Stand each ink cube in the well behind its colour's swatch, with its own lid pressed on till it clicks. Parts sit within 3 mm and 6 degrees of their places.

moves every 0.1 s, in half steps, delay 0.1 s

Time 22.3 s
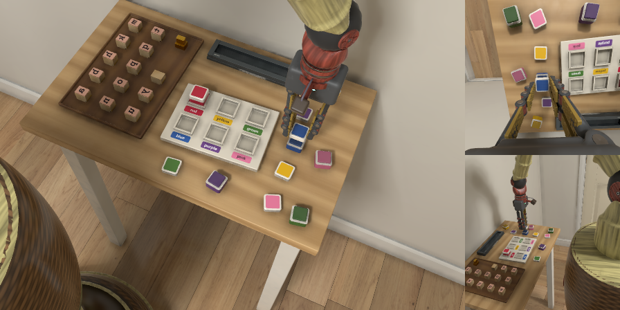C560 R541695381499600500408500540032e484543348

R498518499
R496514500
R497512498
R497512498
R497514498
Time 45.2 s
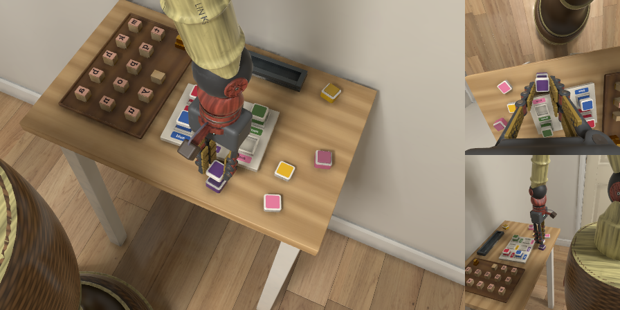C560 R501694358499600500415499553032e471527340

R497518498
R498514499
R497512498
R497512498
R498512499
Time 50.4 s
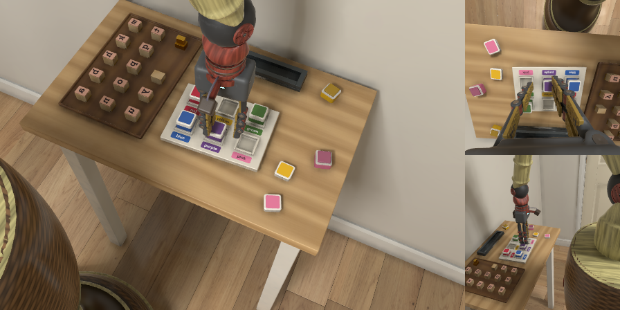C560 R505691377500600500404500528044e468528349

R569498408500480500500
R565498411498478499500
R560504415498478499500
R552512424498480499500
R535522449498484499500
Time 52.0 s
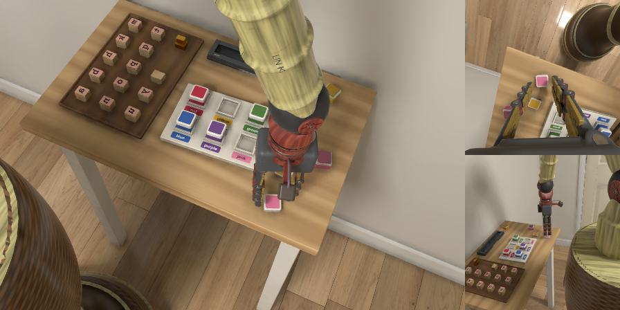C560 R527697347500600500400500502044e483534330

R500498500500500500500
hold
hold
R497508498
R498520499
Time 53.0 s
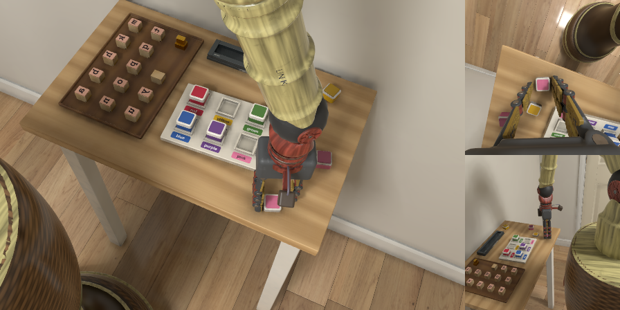C560 R528704347500600500400500502044e485539331

hold
hold
R498496499500500500485
hold
hold
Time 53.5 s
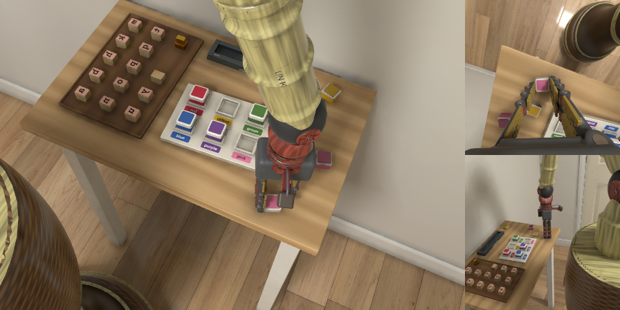C560 R528704347500600500400500502033e486540331

hold
hold
hold
R497478498
R500456500
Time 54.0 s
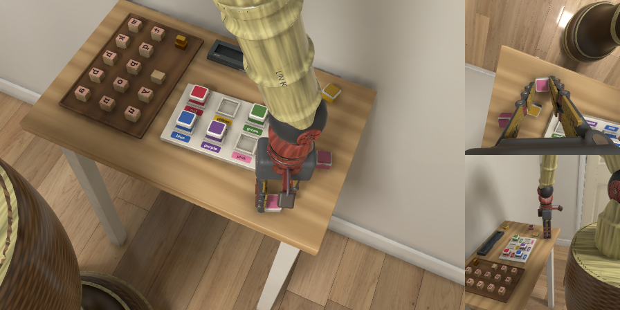C560 R528704347500600500400500502032e486540331

R512432512501502498500
R526428527500504500500
R546446548500506500500
R562472565499506502500
R571494572499506502500
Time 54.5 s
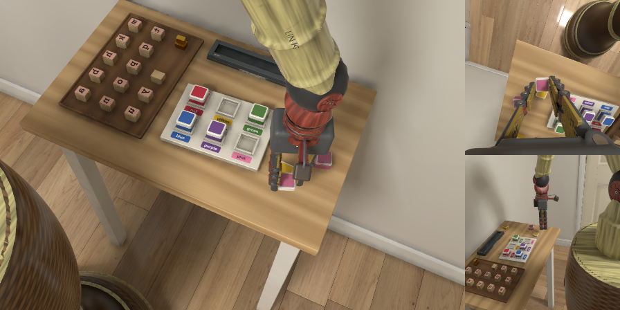C560 R536690356500600500400500505032e483533334

R573496573500504500500
R565496567501504498500
R556494559502504497500
R540494542502504497500
R528496528
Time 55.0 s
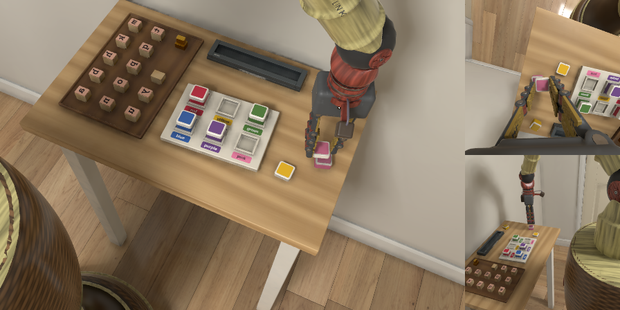C560 R552690372500600499400500509032e488543341

R513496513
R504496505
hold
hold
hold
R498508492500502500500
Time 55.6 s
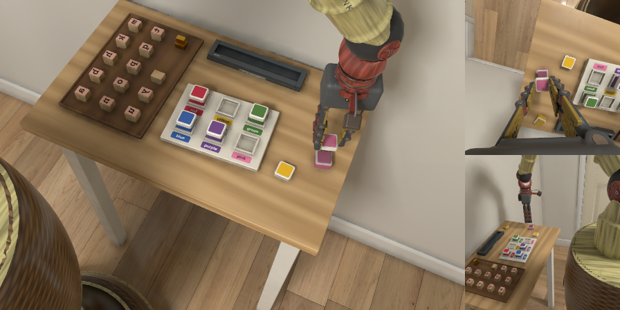C560 R554690374500600500400500509032e488544342

R497518486
R496526484
R497524489
R496522495
R497518498
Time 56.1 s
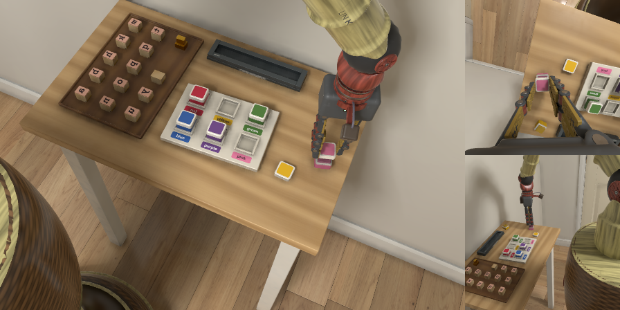C560 R554696371500600500401500510032e490548341

R497514501
R497512498
R497512498
R497514498
R498516499
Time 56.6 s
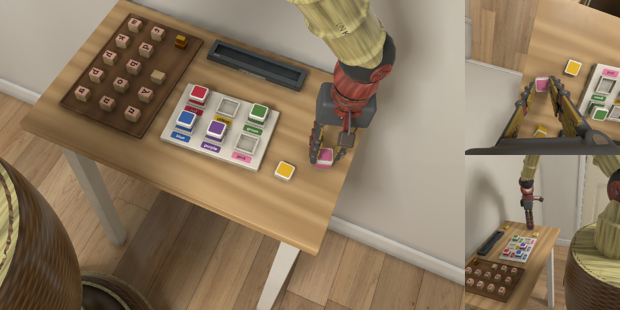C560 R554700371500600500401500510032e491551342

R497520498
R497522498
hold
hold
R497496498
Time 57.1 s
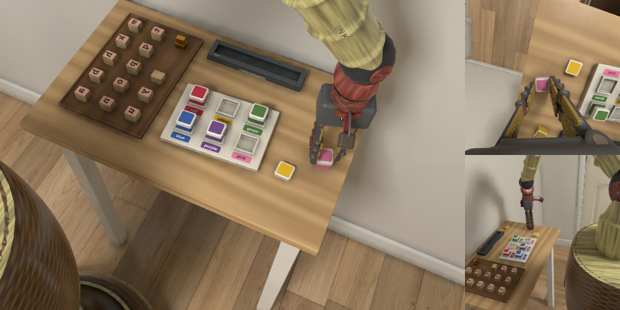C560 R554700371500600500401500510032e492553342

R494472499500502500500
R481436500500508500500
R460408504500512500500
R427424510500514500500
R399460514500516500500
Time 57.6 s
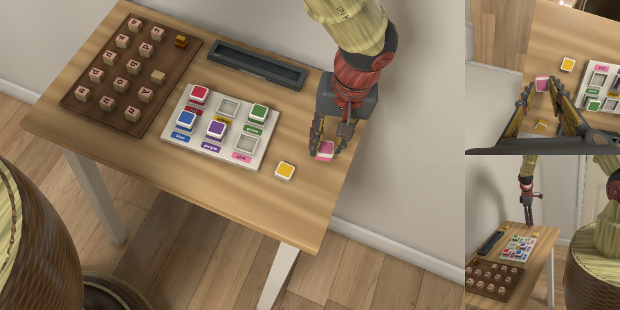C560 R550689372501600500401501516032e485538341

R387490519499516502500
R388496520499516502500
R395502519501516503500
R405504516502514501500
R429512509502512501500
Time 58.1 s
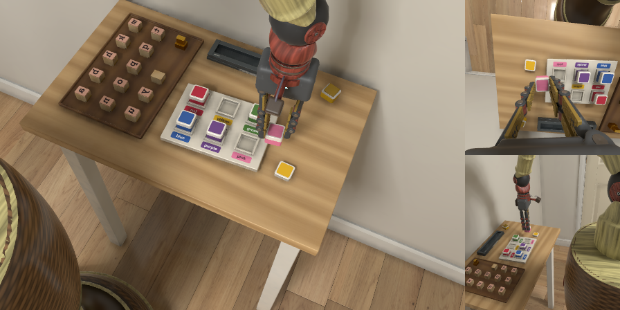C560 R523687377501600500405501530032e473529346

R456516504
R481512500501504503500
R494506499
R498498499
hold
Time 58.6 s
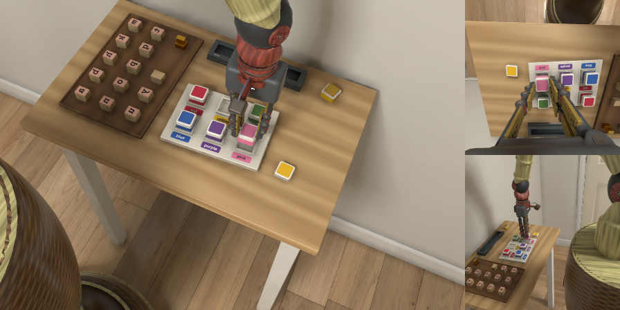C560 R516690378500600500406500534032e472530348

hold
hold
R498498499
R498508499500498500500
R498518499
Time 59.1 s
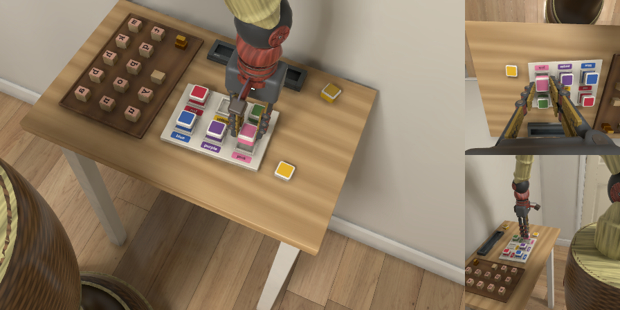C560 R515690379500600500406500534032e472531348

R498520499
R498516499
R497512498
R497508498
R498506499
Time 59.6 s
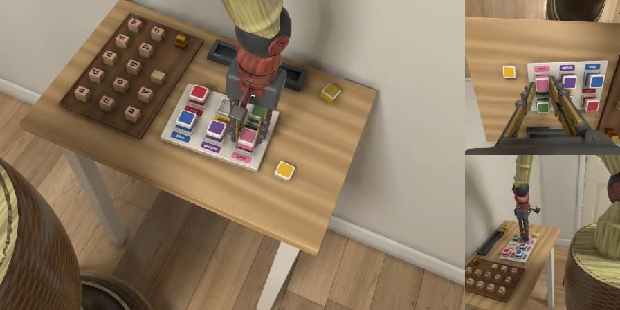C560 R516695378500600500406500533032e473534349

R498504499
R498502499
hold
R498498499
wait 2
R498498499500498500512
hold
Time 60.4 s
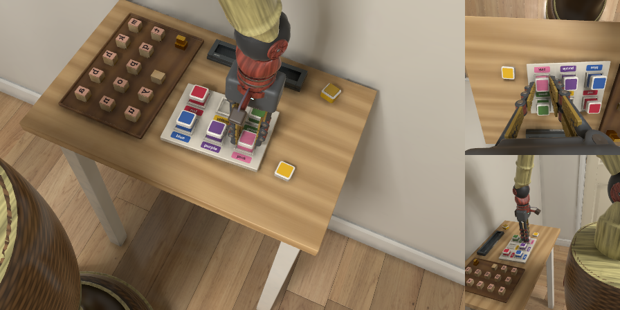C560 R516697378500600500406500533032e474535349

hold
Re506500510
hold
hold
hold
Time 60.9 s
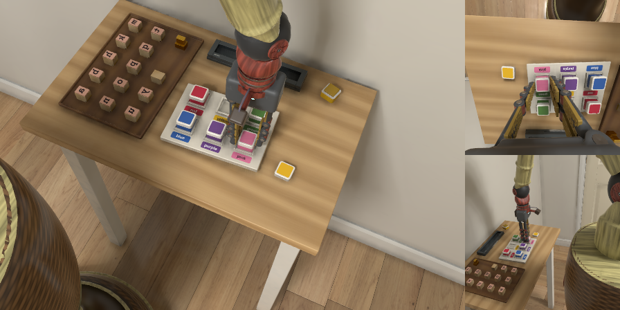C560 R516697378499600500405499533039e475535350

hold
R498484499
R499464497
R521458484501504498500
R552474459500510500500
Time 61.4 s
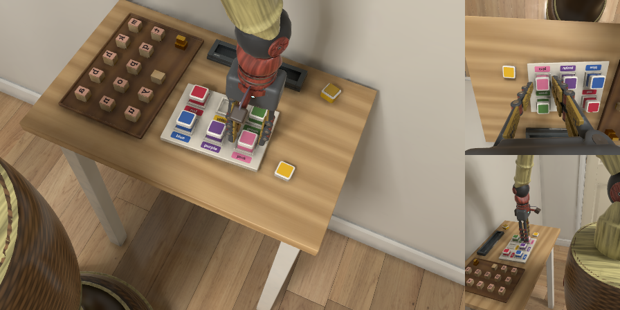C560 R516693378500600500405500533044e473531348

R577496441500514500500
R583510438500514500500
R564518452498512499500
R535524472498510499500
R510522487
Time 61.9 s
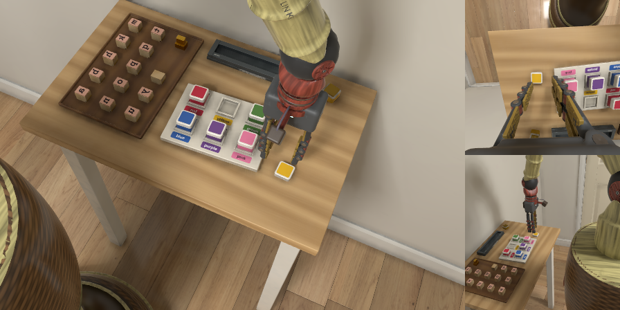C560 R533694366499600500410499543044e483537340

R500512496
hold
hold
hold
hold
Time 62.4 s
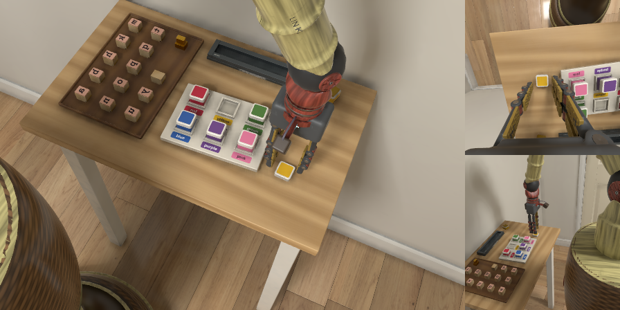C560 R534697365500600500410500544044e484539340

hold
R498510499
R498522499500502500500
R497530498
R498526499501500498491
R497518498
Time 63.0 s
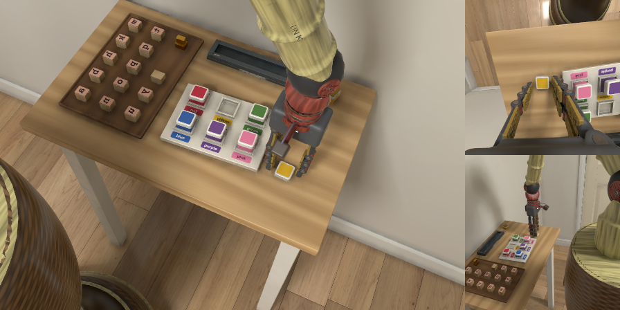C560 R534702365499600500411500545044e486543341

R497508498
R498500499
hold
R498496499500500500485
hold
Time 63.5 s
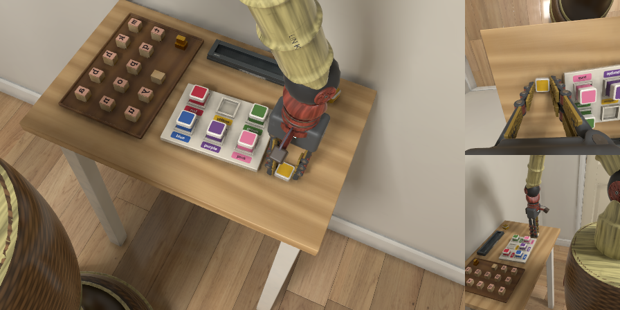C560 R534704365500600500410500544034e486544341

hold
hold
hold
hold
hold
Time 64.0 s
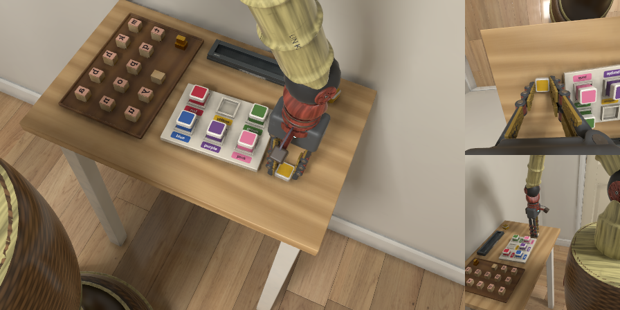C560 R534704365500600500410500544032e486544341

hold
R497474501
R500448504500502500500
R512428526500506500500
R526430550499510502500
R545452578499512502500
R553480594500514500500
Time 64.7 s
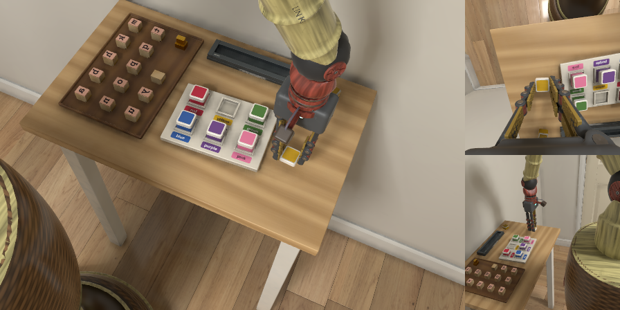C560 R538691371500600500413500549032e483538344

R556498601500514500500
R558498602501514498500
R556496601501514498500
R554496597504514498500
R551496595504512498500
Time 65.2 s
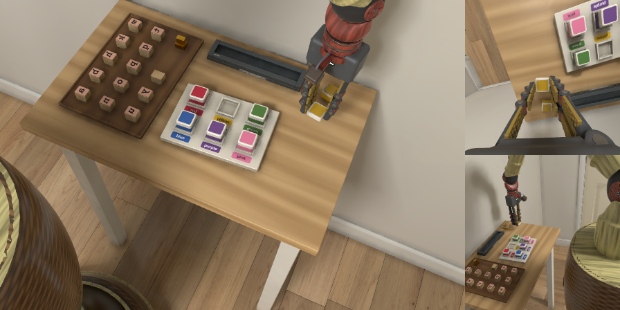C560 R553691397499600499419500559032e487554356

R548496587501512498500
R536496568501510498500
R525496545
R511496521504504498500
R503494507
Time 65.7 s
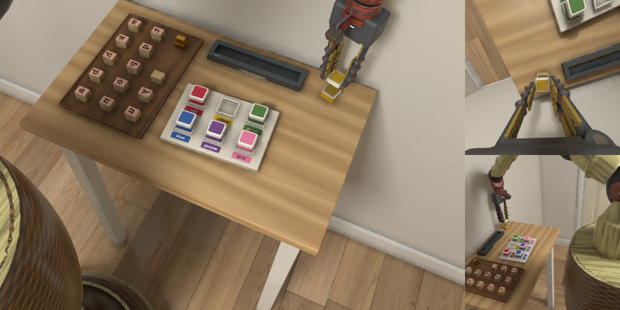C560 R563691414499600499424500565032e489567362

hold
hold
hold
hold
hold
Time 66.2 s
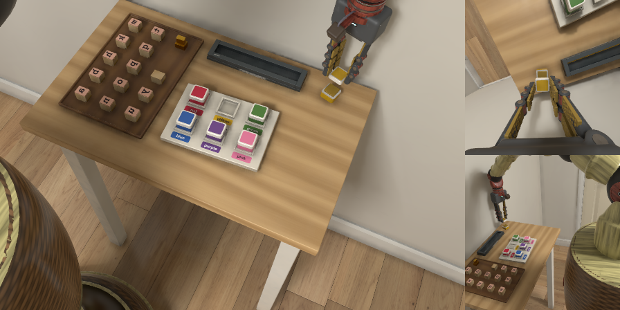C560 R564691415500600500425500566032e489568362

hold
R495494497
hold
hold
R497496498
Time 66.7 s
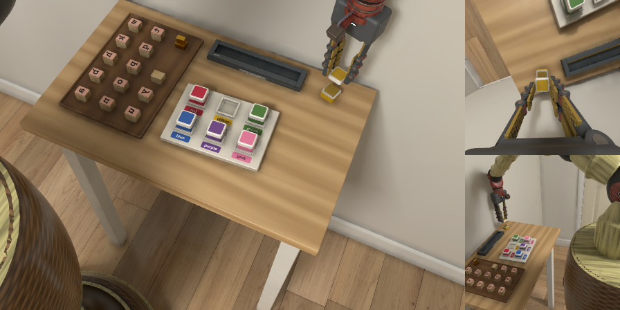C560 R564691415500600500425500566032e489567362

hold
R495498497
R491506492500498500500
R488514488
R488522488
R492522493
R494522494
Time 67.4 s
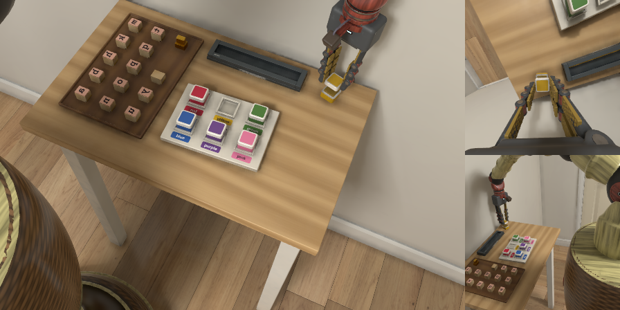C560 R562695414500600500424500565032e489568362

R497518498
R497514498
R497512498
R497512498
R497516498
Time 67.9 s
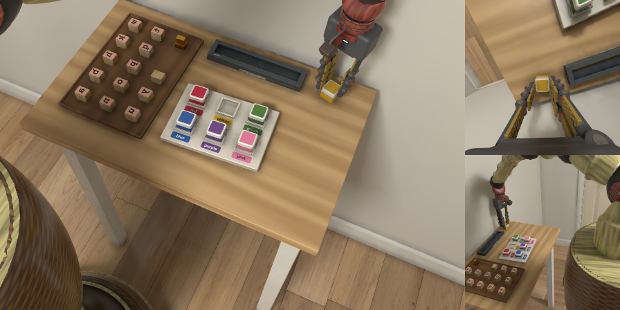C560 R562700413500600500424500565032e490572362

R497520498
R497524498
R495526497
hold
R495524497
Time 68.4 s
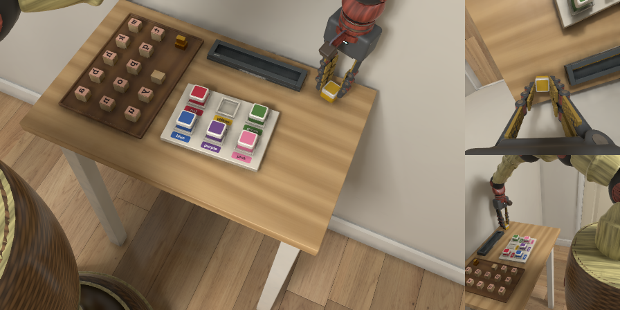C560 R562700413500600500424500565032e490575362

hold
hold
R493504496
R491480495500498500500
R484444493500494500500
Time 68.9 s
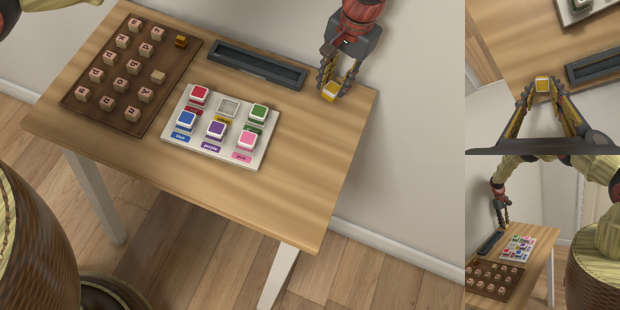C560 R562700414500600500424500565032e490575362

R470410492500488500500
R439416485501484498500
R408452475500482500500
R391484472499482502500
R393492476499484502500
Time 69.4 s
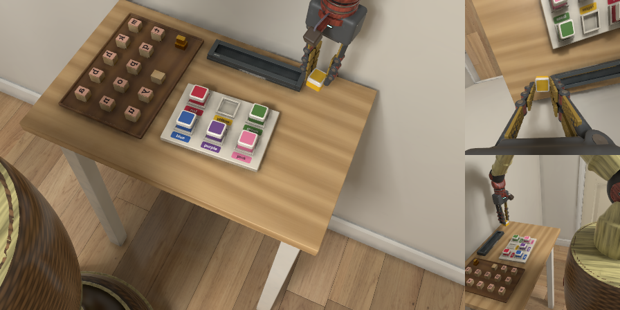C560 R549687410501600501417501556032e484552361

R393498476498484503500
R394496474499484502500
R393494473499484502500
R393494473499484502500
R399500475499484502500
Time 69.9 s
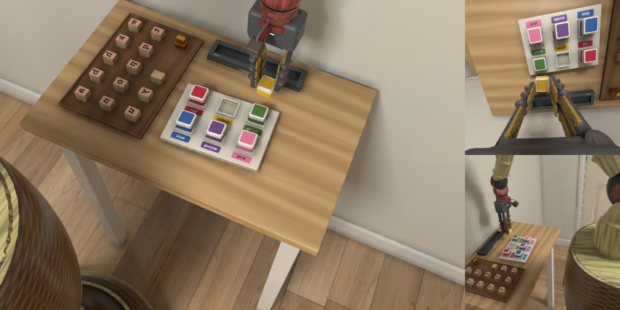C560 R520686404501600500409501542032e469535360

R412506480499484502500
R436514486499488502500
R463516492499492502500
R484512495
R493504496500498500500
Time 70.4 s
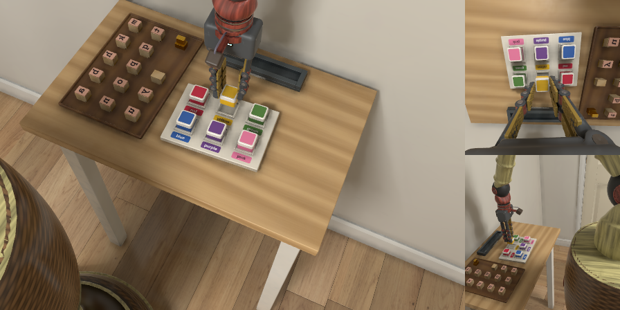C560 R506690401500600500406500534032e465532361

hold
hold
hold
hold
hold
hold
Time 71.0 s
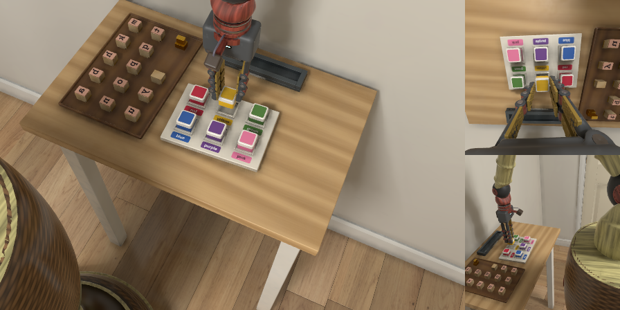C560 R506690401500600500406500533032e464532361

hold
R498496499
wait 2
R498508499
R498518499
R498522499
R498516499
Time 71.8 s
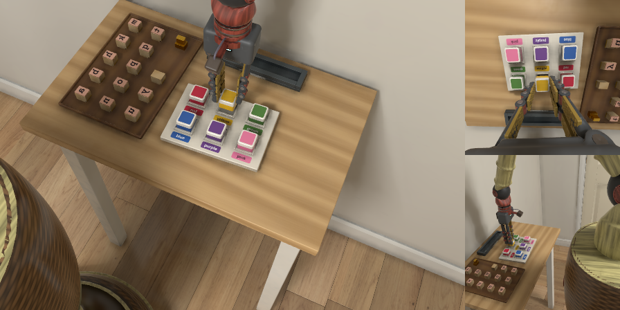C560 R506693401500600500406500533032e466535362

R498512499
R497510498
R498506499
R497506501
R498502499
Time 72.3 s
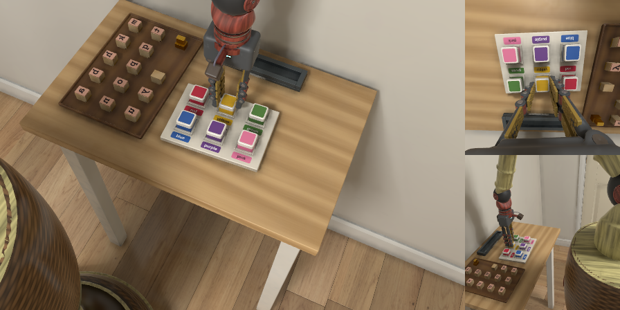C560 R506696400500600500406500533032e466537363

hold
hold
R498496499
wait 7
R498496499500500500512
hold
hold
hold
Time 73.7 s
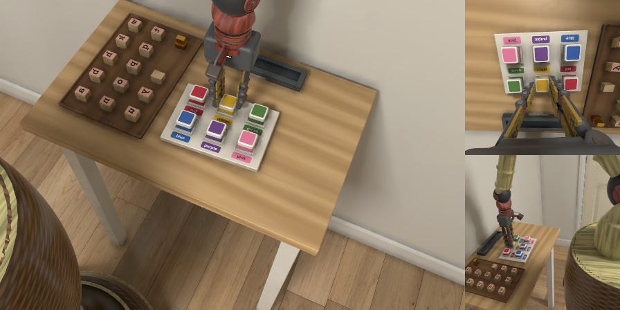C560 R506697400500600499406500533032e467537363

hold
hold
hold
hold
R497492498
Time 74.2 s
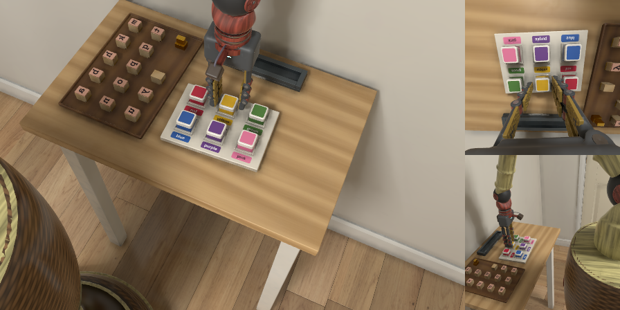C560 R506697401500600500406500533044e466537363

R498474499
R497452498
R494422490
R488408477
R485410459
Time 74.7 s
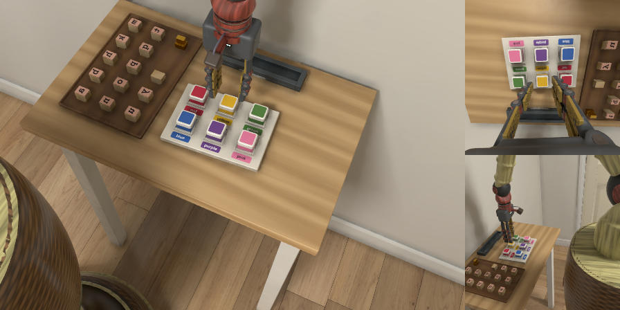C560 R505686399500600500406500533044e464531360

R479428446
R480452451
R486468469
R491484483
R497492493
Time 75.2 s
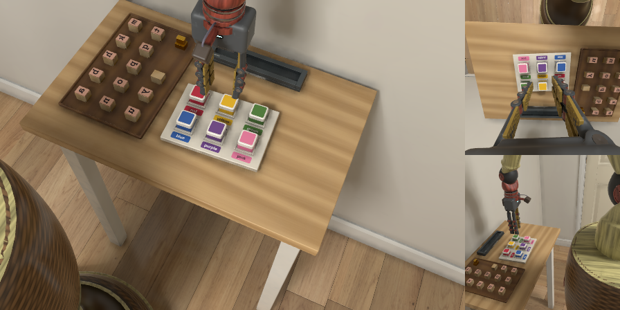C560 R502672389500600500406500533044e457516350

hold
hold
hold
hold
R497496498
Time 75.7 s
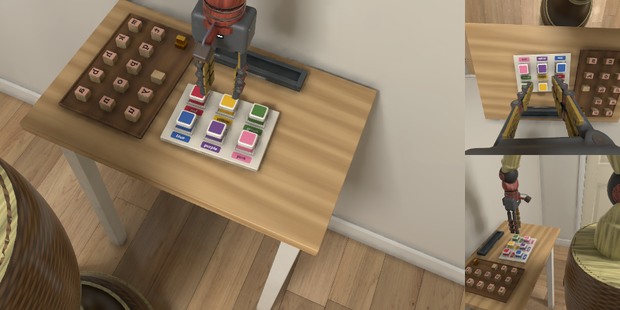C560 R502672389500600500406500533044e457516350

hold
hold
hold
hold
hold
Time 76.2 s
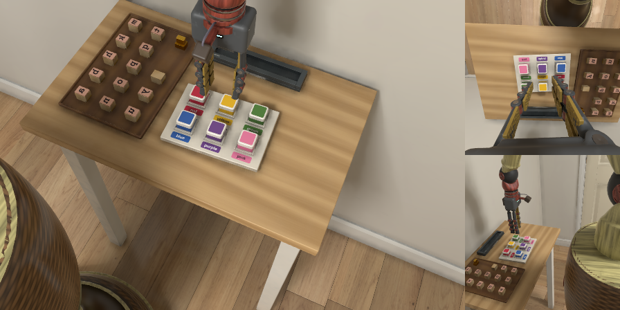C560 R502672389500600500406500533044e457516350

done
